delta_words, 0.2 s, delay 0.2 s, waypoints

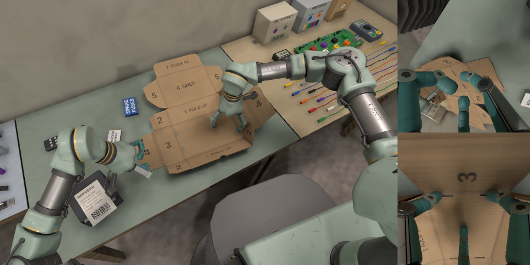R 116 745 507, 0 100 0, -16 0 -99, 88, tips 0 -51 146, 45 27 147, -45 26 147. L -160 669 290, 44 88 17, -82 47 -31, 10, tips 0 0 147, 17 -10 108, -16 -9 108. Base. Camera 763, 1 85 52, 100 -1 0

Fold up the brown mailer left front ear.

R right 23 away 9 tipaway 0 open 1t500498501i501500500m500500500 L right 0 open 1t500500500i500500501m500500500 B500500500
